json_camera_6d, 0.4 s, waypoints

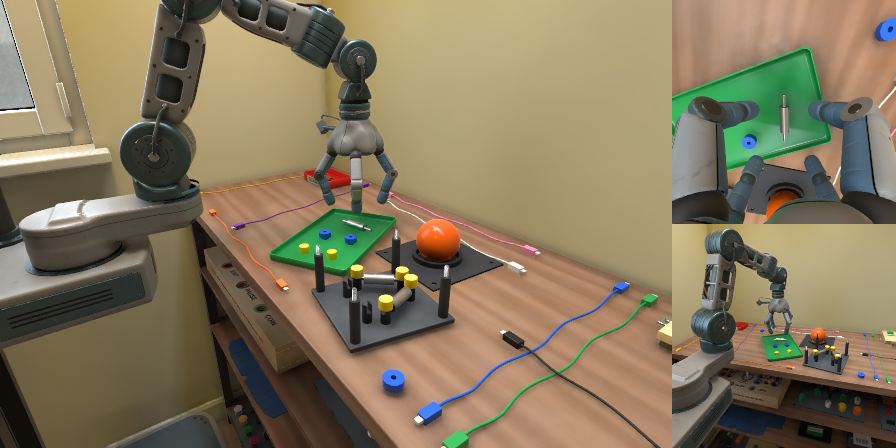R 42 -56 832, 3 92 38, 100 -2 -3, 85, tips 0 -52 157, 52 0 158, 0 52 158, -52 0 157. Base. Camera 345, -3 -92 -38
{"arm": {"position": [0.042, -0.056, 0.832], "rotation": [0.023, -0.384, 0.923, 0.999, -0.023, -0.034], "gripper": 0.085, "thumb": [0.000, -0.052, 0.157], "index": [0.052, 0.000, 0.158], "middle": [0.000, 0.052, 0.158], "ring": [-0.052, 0.000, 0.157]}, "base": [0.000, 0.000, 0.000]}

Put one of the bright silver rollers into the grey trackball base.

{"arm": {"position": [0.042, -0.048, 0.835], "rotation": [0.033, -0.383, 0.923, 0.999, -0.019, -0.044], "gripper": 0.065, "thumb": [0.000, -0.040, 0.157], "index": [0.039, 0.000, 0.158], "middle": [0.000, 0.040, 0.158], "ring": [-0.040, 0.000, 0.157]}, "base": [0.000, 0.000, 0.000]}
